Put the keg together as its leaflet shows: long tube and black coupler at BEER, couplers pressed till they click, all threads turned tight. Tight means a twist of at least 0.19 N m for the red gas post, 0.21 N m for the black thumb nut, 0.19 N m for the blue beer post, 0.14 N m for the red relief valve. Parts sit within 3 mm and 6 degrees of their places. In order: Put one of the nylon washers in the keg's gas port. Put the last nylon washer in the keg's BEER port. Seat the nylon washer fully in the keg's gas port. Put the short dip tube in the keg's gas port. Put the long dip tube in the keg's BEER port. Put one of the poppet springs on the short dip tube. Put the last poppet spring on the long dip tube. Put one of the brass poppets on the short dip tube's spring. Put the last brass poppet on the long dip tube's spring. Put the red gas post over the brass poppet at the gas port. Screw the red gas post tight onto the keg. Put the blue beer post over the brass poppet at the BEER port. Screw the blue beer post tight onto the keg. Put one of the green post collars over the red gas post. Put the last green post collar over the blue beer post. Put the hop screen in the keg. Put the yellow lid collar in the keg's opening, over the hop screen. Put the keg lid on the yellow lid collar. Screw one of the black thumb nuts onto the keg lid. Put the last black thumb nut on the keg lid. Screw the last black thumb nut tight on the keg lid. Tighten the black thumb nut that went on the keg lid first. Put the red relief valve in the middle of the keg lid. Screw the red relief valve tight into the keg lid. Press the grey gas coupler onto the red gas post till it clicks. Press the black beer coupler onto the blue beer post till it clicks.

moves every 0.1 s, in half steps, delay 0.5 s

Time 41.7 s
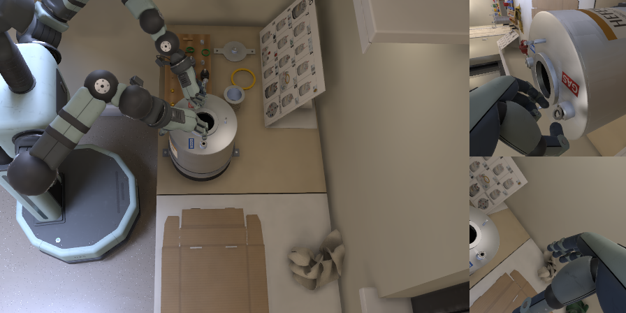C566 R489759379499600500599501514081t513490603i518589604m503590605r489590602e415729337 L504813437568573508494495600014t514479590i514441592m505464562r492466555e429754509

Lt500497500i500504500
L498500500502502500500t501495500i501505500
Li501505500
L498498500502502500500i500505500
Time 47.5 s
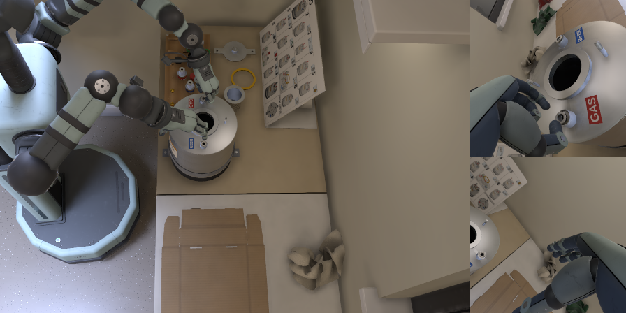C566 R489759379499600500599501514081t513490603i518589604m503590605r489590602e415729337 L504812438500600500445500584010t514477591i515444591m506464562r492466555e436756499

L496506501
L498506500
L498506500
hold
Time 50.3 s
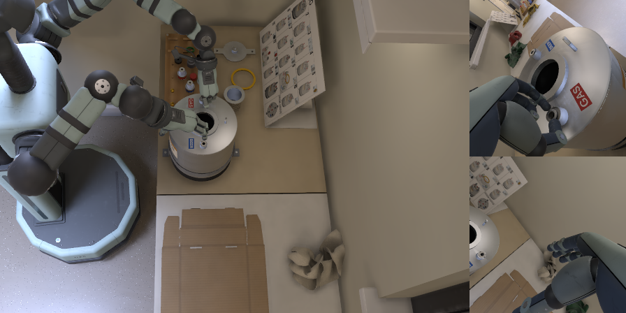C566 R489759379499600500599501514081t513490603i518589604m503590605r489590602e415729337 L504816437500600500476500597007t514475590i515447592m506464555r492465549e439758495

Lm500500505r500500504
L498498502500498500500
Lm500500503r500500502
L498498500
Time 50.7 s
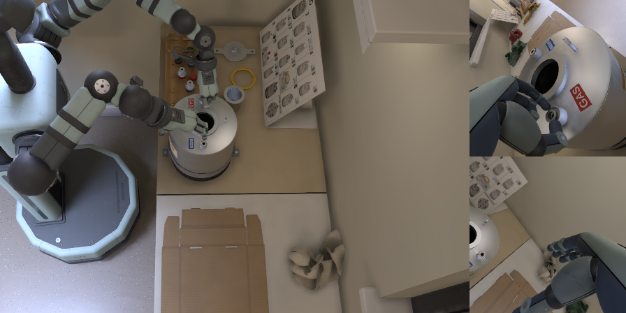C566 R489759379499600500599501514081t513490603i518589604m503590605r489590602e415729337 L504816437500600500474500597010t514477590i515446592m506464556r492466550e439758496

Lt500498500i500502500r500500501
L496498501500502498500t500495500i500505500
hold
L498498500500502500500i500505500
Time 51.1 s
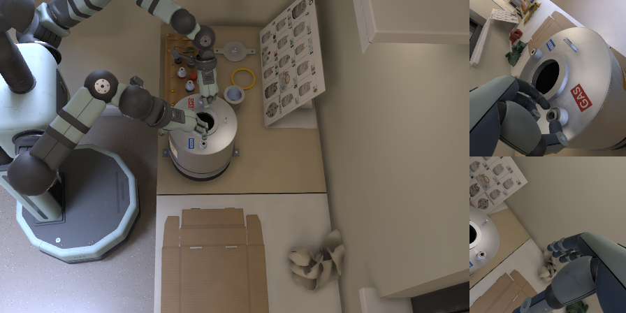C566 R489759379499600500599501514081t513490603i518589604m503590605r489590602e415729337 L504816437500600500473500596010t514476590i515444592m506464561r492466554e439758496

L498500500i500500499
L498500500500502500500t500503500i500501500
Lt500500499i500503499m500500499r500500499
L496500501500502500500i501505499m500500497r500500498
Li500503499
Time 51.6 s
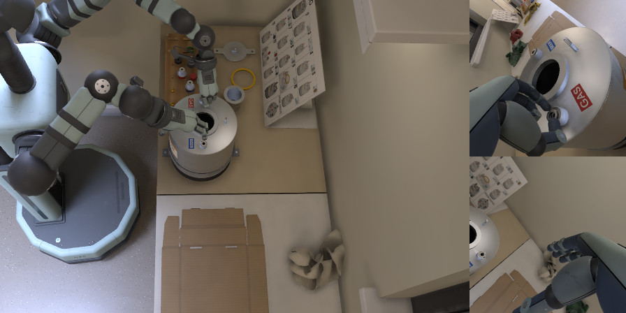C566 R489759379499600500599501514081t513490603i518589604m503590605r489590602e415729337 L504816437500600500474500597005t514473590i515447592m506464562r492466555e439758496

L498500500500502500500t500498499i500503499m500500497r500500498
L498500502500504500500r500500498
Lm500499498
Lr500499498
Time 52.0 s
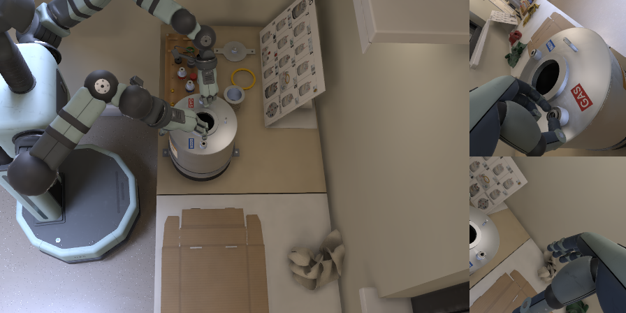C566 R489759379499600500599501514081t513490603i518589604m503590605r489590602e415729337 L504816437500600500476500597004t514473590i515449592m506464562r492466555e439758495

hold
hold
L498498500t501497499
L498494500i501503499m500500499r500500499
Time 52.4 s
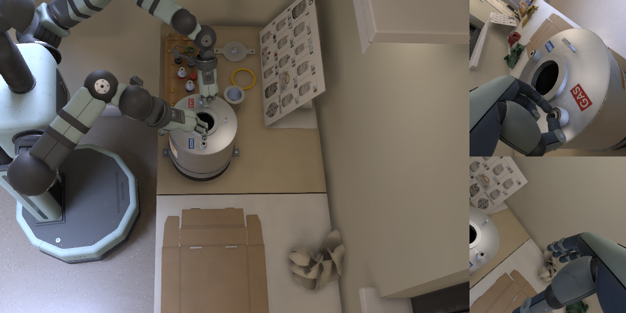C566 R489759379499600500599501514081t513490603i518589604m503590605r489590602e415729337 L504816437500600500477500597004t514474590i515450592m506464558r492466553e439758495

L496492501m500500498
L494492501m500500499
L492492500
L494492499m500500501r500500501
hold
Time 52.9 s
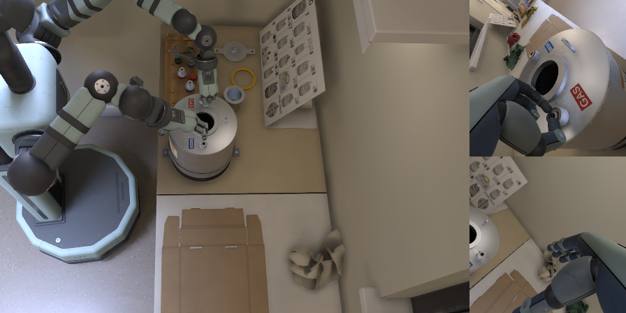C566 R489759379499600500599501514081t513490603i518589604m503590605r489590602e415729337 L504816437500600500478499597005t515474590i515450592m506463557r492465550e439758495

hold
hold
L498500500499500504500
L498500498498500509500
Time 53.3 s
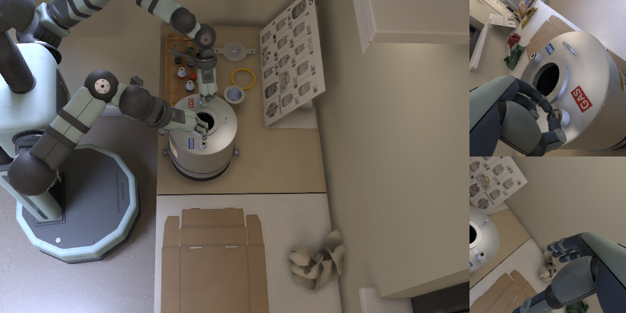C566 R489759379499600500599501514081t513490603i518589604m503590605r489590602e415729337 L503814437500600500478500597005t515474590i516450592m506463556r492465550e438757495

L498500498496500511500
L498500500496500511500
L498500500496500511500
L498498500498500511500
L498500500498500511500
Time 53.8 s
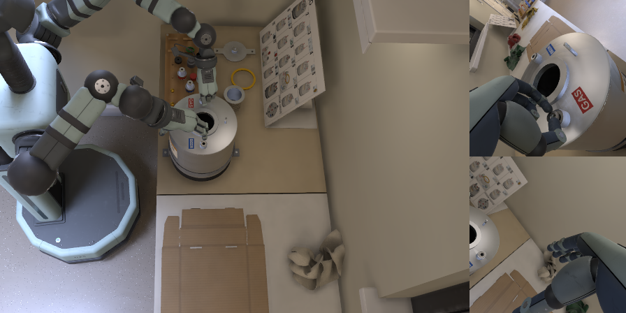C566 R489759379499600500599501514081t513490603i518589604m503590605r489590602e415729337 L503814437498600500478500597005t515474590i516450592m506463557r492465551e439757494

L498500500498500511500
L498502500497500507500
L498504500
L498504500
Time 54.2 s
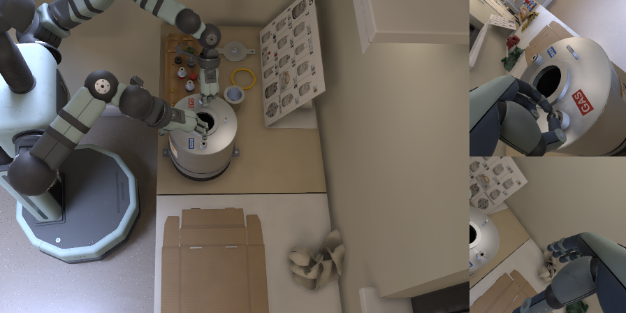C566 R489759379499600500599501514081t513490603i518589604m503590605r489590602e415729337 L503814437490599497478501598005t515474590i516450592m506463557r492465551e441759493

L496504501
hold
hold
hold
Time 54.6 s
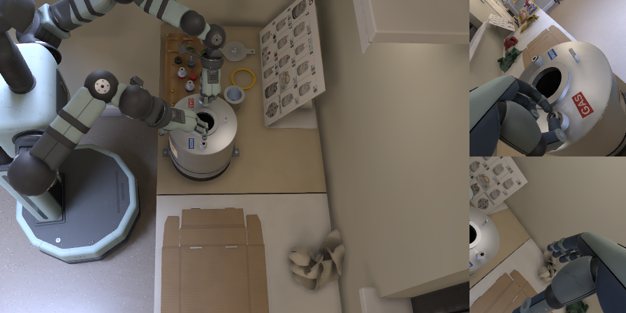C566 R489759379499600500599501514081t513490603i518589604m503590605r489590602e415729337 L503815436483599496478501598005t515474590i516450592m506463557r492465551e442760490

L496500503
L495500503
hold
L496500501
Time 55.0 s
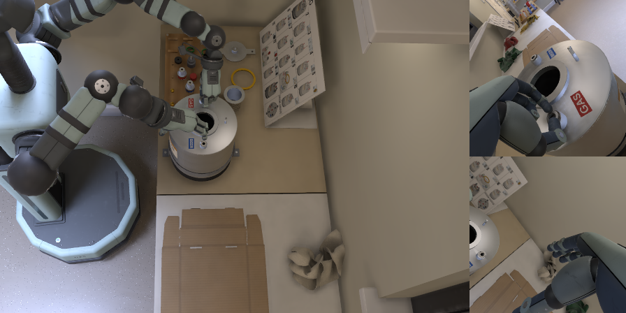C566 R489759379499600500599501514081t513490603i518589604m503590605r489590602e415729337 L503816437483599495478501598005t515474590i516450592m506463557r492465551e442761491

L496500501500502500500
hold
hold
hold
hold
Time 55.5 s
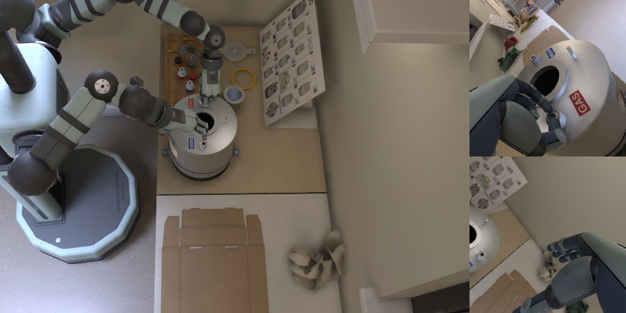C566 R489759379499600500599501514081t513490603i518589604m503590605r489590602e415729337 L503816437484599495478501598005t515474590i516450592m506463557r492465551e442761491

L496500501
hold
hold
L496500503
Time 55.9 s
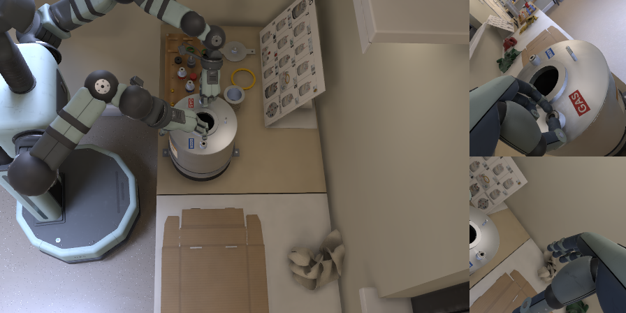C566 R489759379499600500599501514081t513490603i518589604m503590605r489590602e415729337 L503816437483598496479501598005t515474590i516450592m506463557r492465551e442761491

hold
hold
Lt500499500i500501500
L496500501500498500500t500501500i500501500
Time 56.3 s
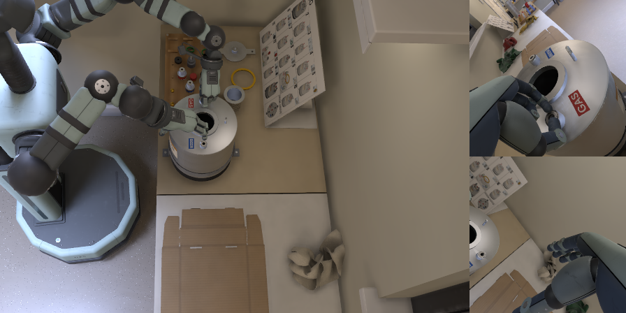C566 R489759379499600500599501514081t513490603i518589604m503590605r489590602e415729337 L502816437483599496479501598005t515474590i516450592m506463557r492465551e442761491

Li500499500
L498498500500498500500t500501500
Lt500502500i500498500
L498496500500498500500t500503500i500496500m500500501r500500501
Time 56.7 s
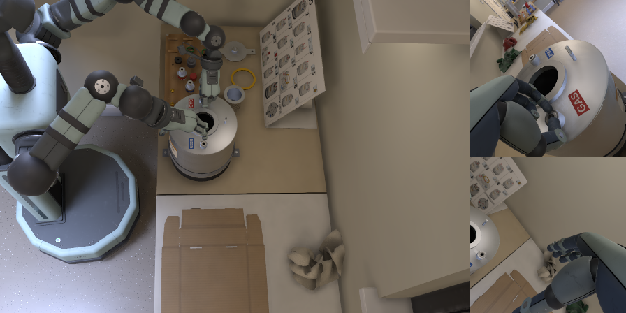C566 R489759378499600500599501514081t513490603i518589604m503590605r489590602e415729337 L502816437483599496479501598004t515473590i516450592m506463557r492465551e442761491

L496486501t499506500i499493500m500500503r500501503
L496474501m500501504r500501503
L496468501t500503501i499496500m500500504r500501503
L498468500r500500502
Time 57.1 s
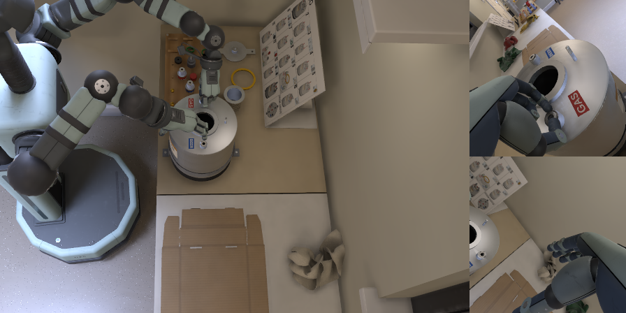C566 R489759379499600500599501514081t513490603i518589604m503590605r489590602e415729337 L502816437483598495477501597006t515474590i516449592m506463557r492465551e442761491

L498480500
Lm500500501
hold
hold
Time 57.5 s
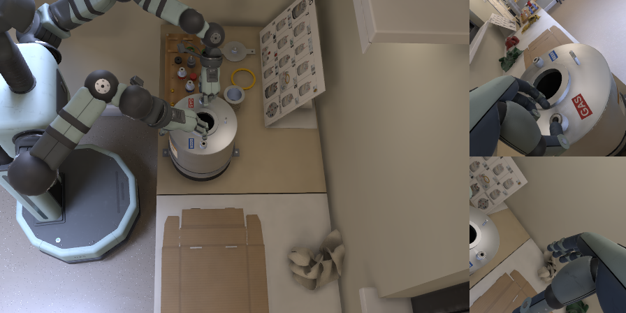C566 R489759379499600500599501514081t513490603i518589604m503590605r489590602e415729337 L502813437483598495477501597014t514480590i515443592m506463560r492466553e441759491

Li499499501
Lt500505506i498492508
Lt500516513i498481513
Lt501526512i499475510
Lt499524506i500480504
Lt498516500i501488499
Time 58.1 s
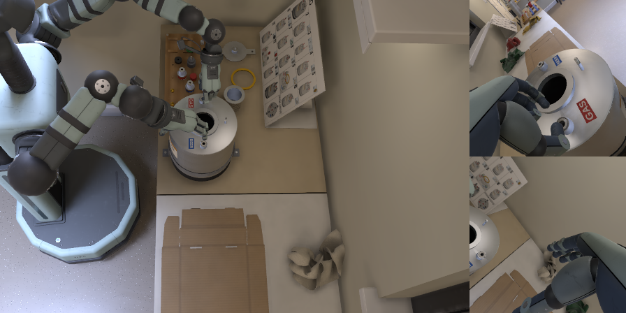C566 R489759379499600500599501514081t513490603i518589604m503590605r489590602e415729337 L502809437483598495477501597015t515480591i514442592m506463562r492466555e441758490

hold
hold
hold
hold
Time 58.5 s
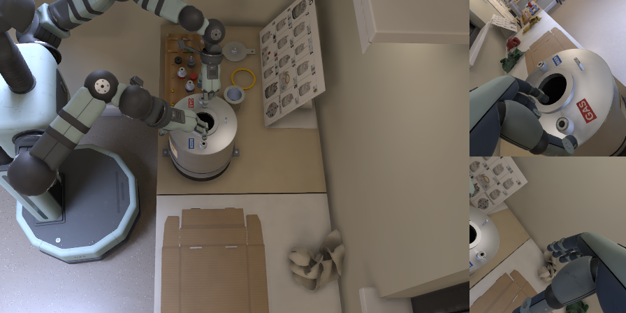C566 R489759379499600500599501514081t513490603i518589604m503590605r489590602e415729337 L502809437483598495477501597051t515503605i512416605m506463562r492466555e441758490

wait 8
L497480515502500498500t500494501i500508502
L499462533t500490501i500512502
L498462560501500496500t500488501i500514501
L499476584501500496500t500488500i500512500
L500492598501500494500t500489500i500511500
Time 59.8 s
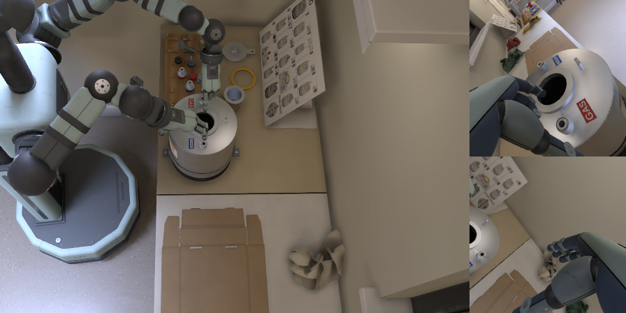C566 R489759379499600500599501514081t513490603i518589604m503590605r489590602e415729337 L502809437483598495477501597061t513510603i513411603m506463562r492466555e441758490

L500506600501502494500t500489500i500511500e489506535
L501530592501502494500t500489500i500511500
L500554578501500494500t500489500i500505500
L498576558503500493500i500505500
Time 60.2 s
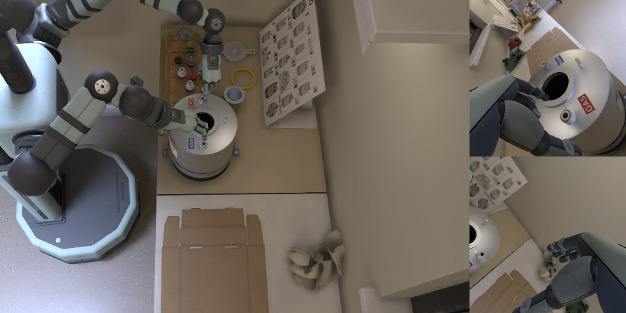C566 R489759378499600500599501514081t513490603i518589604m503590605r489590602e415729337 L503803446486599496477500597043t513499605i513425605m506463562r492466555e437754494

L498590539503502493500t500500499i500504500
L499596523503502493500t500497499i501509499m500500497r500500498
L498598511501500494500t500499500i500501500m499500500r500500501
L496602503501500494500i500501500r500500501
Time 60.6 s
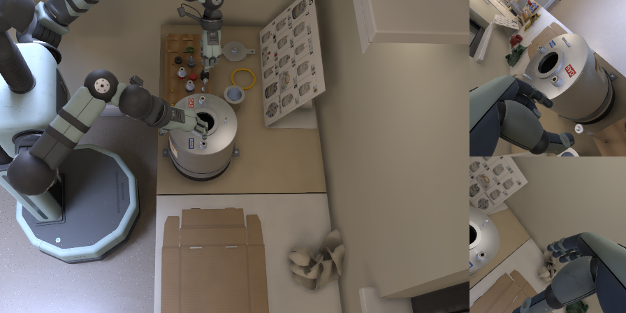C566 R489759379499600500599501514081t513490603i518589604m503590605r489590602e415729337 L503807467490599497477501597024t513486605i513438605m506463562r492466555e434756504

L496600499501500494500t500494499i500504499m500500499r500500499
L497592496501502494500t499499500i499498500m500500501r500500501
L498580498501502494500e514550507
L498562498r500500501
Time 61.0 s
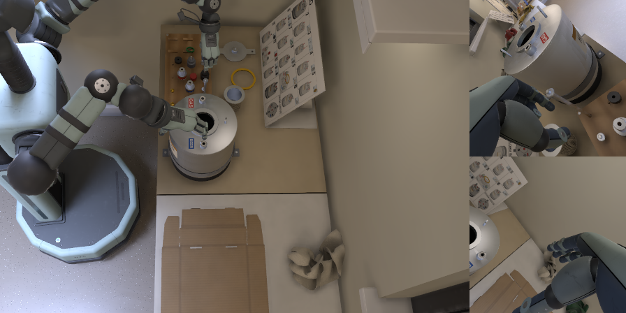C566 R489759379499600500599501514081t513490603i518589604m503590605r489590602e415729337 L503827475495600499478500598015t513482604i513444605m506463561r492466554e434764511

L498542500
L498520498
hold
hold
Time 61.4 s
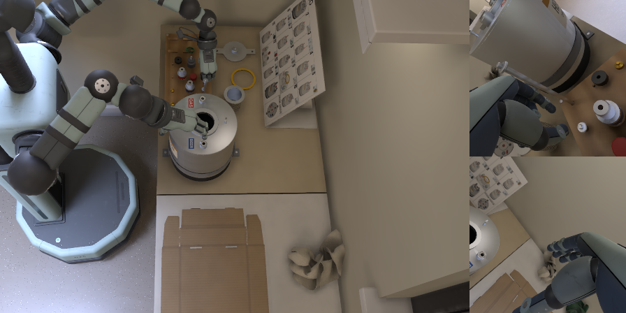C566 R489759379499600500599501514081t513490603i518589604m503590605r489590602e415729337 L503849475499600500479500598012t513478604i513444605m505463561r492466555e437775513

hold
hold
hold
hold
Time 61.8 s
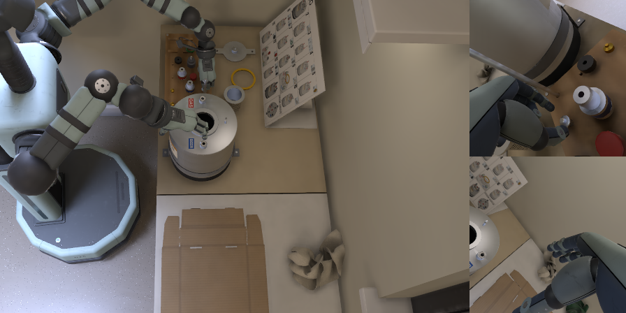C566 R489759379499600500599501514081t513490603i518589604m503590605r489590602e415729337 L503857475500600500479500598015t512480604i513442605m505463562r492466556e438778513

hold
L500498498
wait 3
L498510500
L498522502500498500500
L500526502
